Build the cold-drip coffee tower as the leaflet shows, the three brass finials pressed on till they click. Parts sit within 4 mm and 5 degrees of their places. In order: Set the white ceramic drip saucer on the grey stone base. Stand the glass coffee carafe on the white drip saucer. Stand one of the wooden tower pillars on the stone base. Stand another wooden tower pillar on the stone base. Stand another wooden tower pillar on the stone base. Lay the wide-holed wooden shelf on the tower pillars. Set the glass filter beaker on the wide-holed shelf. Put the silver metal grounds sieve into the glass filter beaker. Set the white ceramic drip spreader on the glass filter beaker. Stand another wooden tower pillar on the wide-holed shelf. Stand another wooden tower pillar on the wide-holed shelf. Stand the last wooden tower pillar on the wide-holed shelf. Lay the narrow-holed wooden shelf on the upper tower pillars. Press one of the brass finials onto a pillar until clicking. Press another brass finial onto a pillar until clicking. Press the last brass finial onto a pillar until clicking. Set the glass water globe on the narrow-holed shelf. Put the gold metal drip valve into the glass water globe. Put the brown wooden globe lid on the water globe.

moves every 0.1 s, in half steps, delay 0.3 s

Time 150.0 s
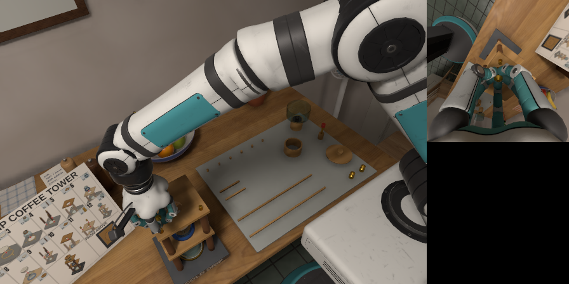C547 R449653332501600500477500597009t500489646i511496646m508511646r492511646l489497646e539541327

hold
hold
hold
R504498499
hold
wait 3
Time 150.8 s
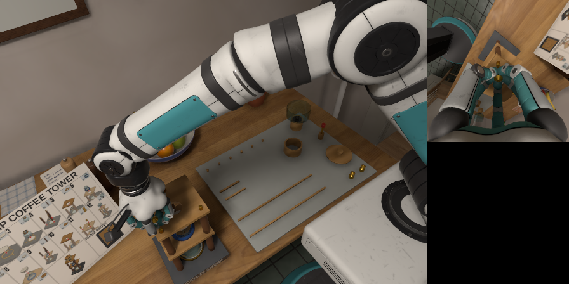C547 R448653331500600500477500597009t500489646i511496646m508511646r492511646l489497646e538542327

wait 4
R503512500
R504526499
R504530499
R503524500
R503520500
R504518499t500518488m482477478l526507481
R504518499
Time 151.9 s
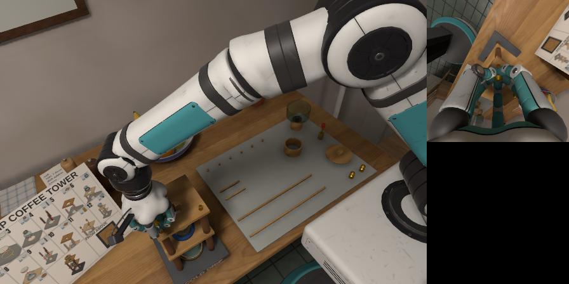C547 R448658331500600500477500597009t500489646i511496646m508511646r492511646l489497646e536543327

R502518499
R502520499
R504524499
R504514499t500519487i473509479m484477480r517477479l527509479
R504504499
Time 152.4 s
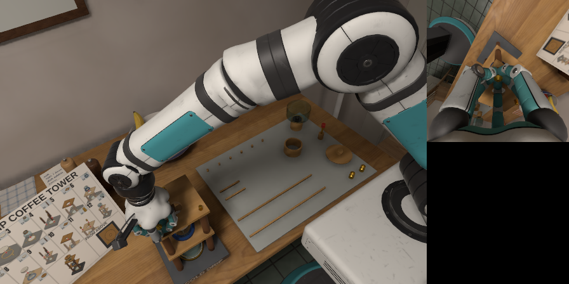C547 R448663331500600500477500597008t500489646i511496646m507511646r492510646l489496646e534545327

R503496500
R503490500
R504486502
R504486499
R504490499
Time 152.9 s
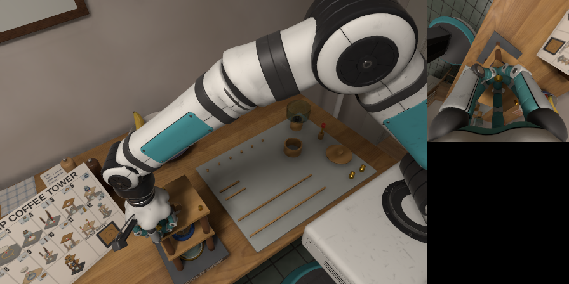C547 R448663331500600500477500597008t500489646i511497646m508511646r492510646l489497646e534545327

hold
hold
hold
hold
R502502499
R502508499t500515490i479507485m487482485r513482485l521507485
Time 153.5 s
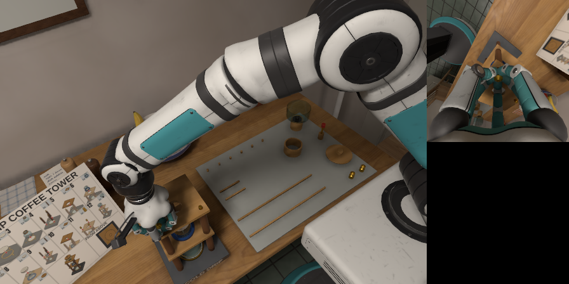C547 R448661331500600500477500597009t500489646i511497646m508511646r492510646l489497646e535544327

Rt500505497i492502496m495494496r505494496l508502496
R504500499t500499500i501500500m500501500r500501500l499500500
R504498499
Rm500500499r500500499
Rt500500499i500500499m500500499r500500499l500500499
Rt500497499i502499499m501502499r499502499l498499499
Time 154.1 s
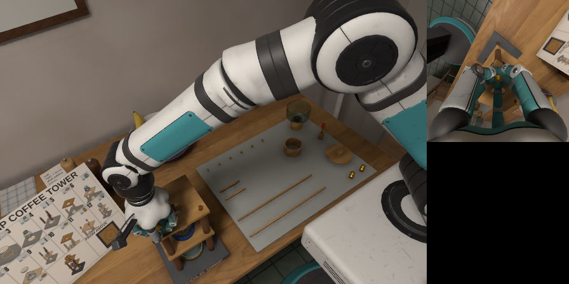C547 R448663331500600500477500597012t500487646i513496647m509512646r491512647l487496647e534544327

Rt500493500i506498500m504505500r497505500l494498500
Rt500493500i507497500m504505500r496505500l493497500
Rt500496501i505498501m503503501r497503501l495498501
R503494500m500500501r499501501
R503478500
R508462504t500497500i502500500m501501500r499501500l498500500
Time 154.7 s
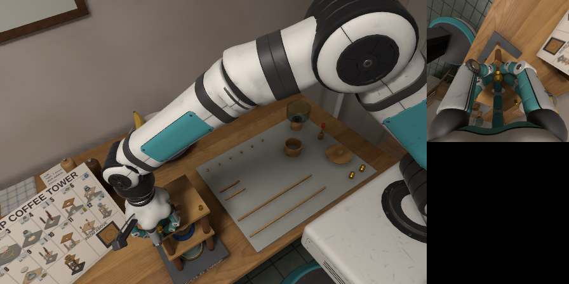C547 R448663331500600500477500597025t500480646i519494646m512517646r488517646l482494646e534544327

R528454519t500496500i503499500m502502500r499502500l497499500
R550456537
R571476553
R582500565m500501500
R588512568
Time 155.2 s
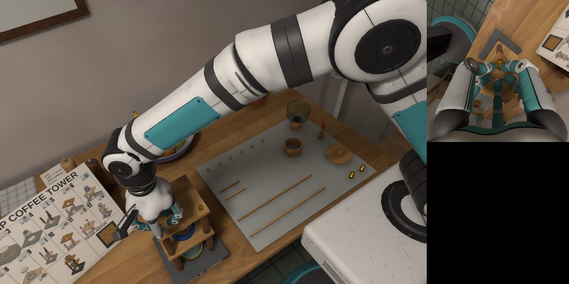C547 R453654335500600500477500597030t500476646i522493647m514518647r486519647l478493647e542539329

R588514565
R587518564
R587524561
R586532559
R586538559
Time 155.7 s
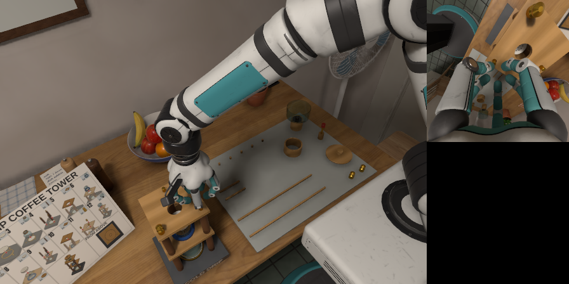C547 R473656351500600499477500597031t500476646i523492647m514519647r486519647l477492647e553534333

R586540557
R587540554
R588542552
R588542552
R588542550
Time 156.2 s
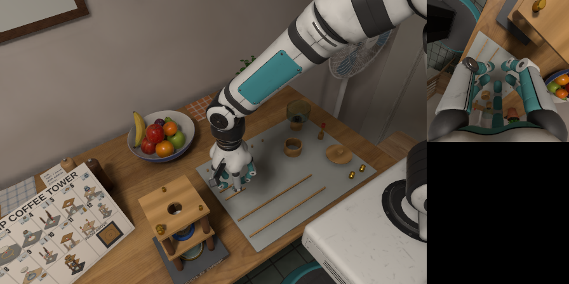C547 R496666367500600499477501597031t500476646i523492647m514519647r486519647l477492647e561531337

R589542547
R590542546
R592542544
R593542543
R594542540
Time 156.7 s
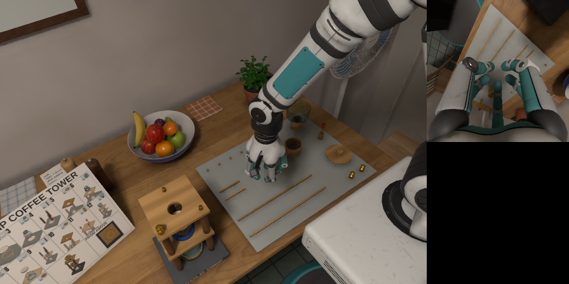C547 R520678381500600499477501597031t500476646i523492647m514519647r486519647l477492647e565531344

R595542539
R595542539
R596542536
R596542536
R596542533
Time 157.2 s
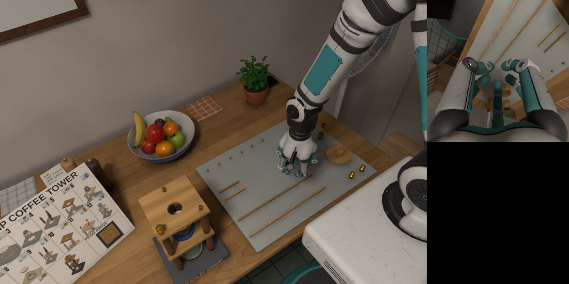C547 R547691394500600499477501597031t500476646i523492647m514519647r486519647l477492647e569535359

R596542533
R597542532
R599542531
R598542529
R598542529
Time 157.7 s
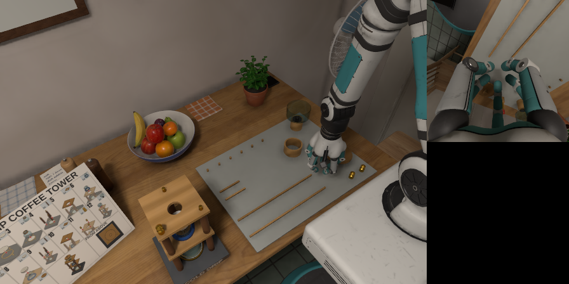C547 R573703403499600499477500597031t500476646i523492647m514519647r486519647l477492647e579542375

R597546528
R587548525
R563546518
R536542510
R514526504
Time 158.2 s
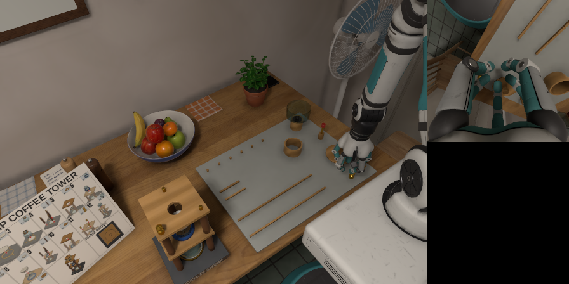C547 R596714409499600499477500597031t500476646i523492647m514519647r486519647l477492647e593550386

hold
hold
hold
hold
hold
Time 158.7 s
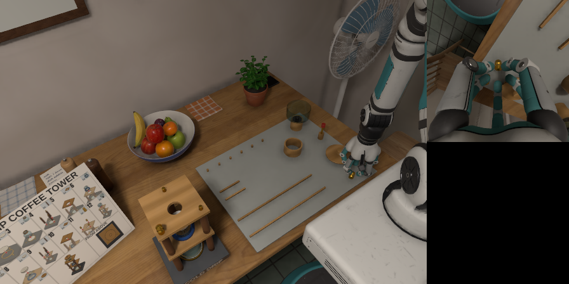C547 R603721412500600500476500597031t500476646i523492647m514519647r486519647l477492647e600558393

hold
R499500498
hold
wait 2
R500516497
R500536497
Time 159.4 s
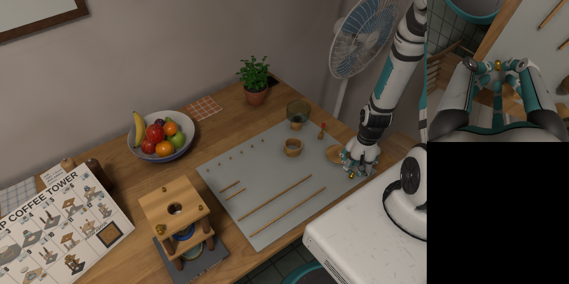C547 R602721412500600500477500597031t500476646i523492647m514519647r486519647l477492647e600558393

R502540499
R501530502
R500516497
R500504497
hold
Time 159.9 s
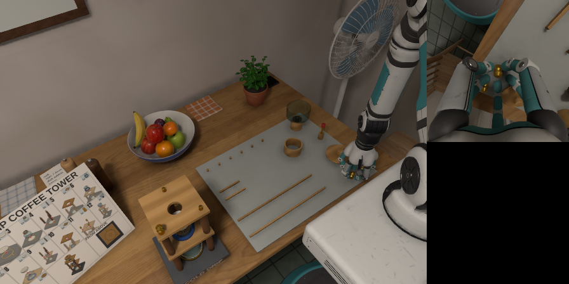C547 R602728412500600500477500597031t500476646i523492647m514519647r486519647l477492647e600564397

Rt500501500i498501500m499498500r501498500l502501500
Rt500505500i495502500m497496500r503495500l505502500
Rm497496500
Rt500505500i495502500m497495500r504495500l505502500
Rt500505501i495502500m497495500r504495500l505502500
Rt500505501i495502500m497495500r504495500l505502500
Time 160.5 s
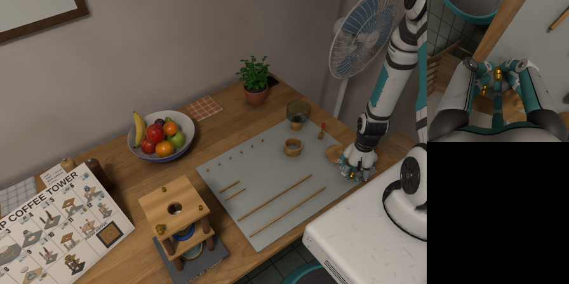C547 R602729412500600500477500597028t500477646i521493647m513518647r487518647l479493647e600566398

Rt500505500i494502500m496495500r504495500l506502500
Rt500507499i494502499m496495499r504495499l506502499
Rt500502499i499500499m499499499r501499499l506502499
Rt500509495i488504493m492490493r508489492l511503493
Rt500516489i477507484m486481484r515480483l521507484
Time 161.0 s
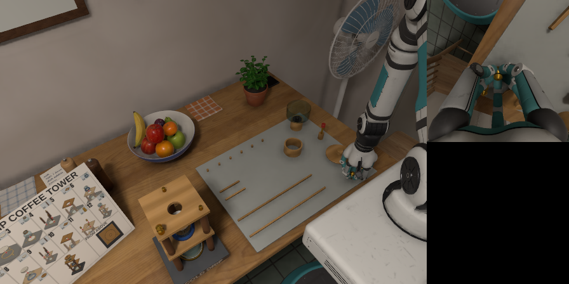C547 R602729412500600500477500597013t500485648i515496647m509512648r492511648l486496647e600566398

Rt500522485i470509477m481474476r519474476l528509477
Rm482475477
Rt500520487l526508480
Ri472509479
hold
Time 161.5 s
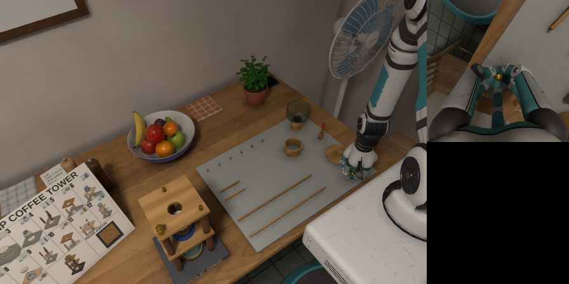C547 R602729412500600500477500597008t500488646i513496646m507510647r493509647l489497646e600566398

hold
R492480496
R481460492
R455448485
R430446477
R415448471
R411452469
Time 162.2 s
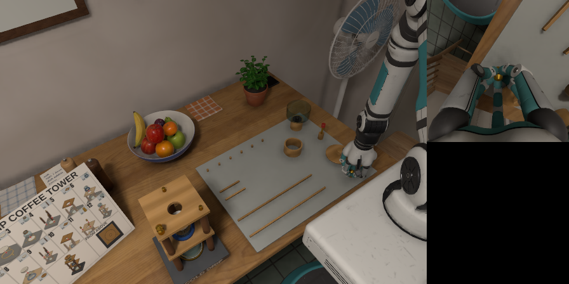C547 R601725411500600500477500597008t500488646i513497646m507510647r493509647l489497646e599562396

R409452470
R409452470
R409452470
R409452470
R409452470
